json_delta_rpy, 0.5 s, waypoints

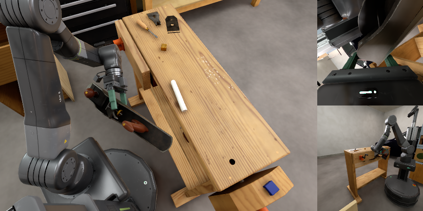R 138 -286 815, -84 43 -34, 12 -46 -88, 75. Camera -224 -199 1456, 37 -29 -88, -63 -78 -1

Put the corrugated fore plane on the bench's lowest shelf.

{"arm": {"position": {"x": 0.9, "y": -0.2, "z": -117.0}, "rotation": {"roll": 1.0, "pitch": 1.7, "yaw": -0.1}, "grip": 0.59}}
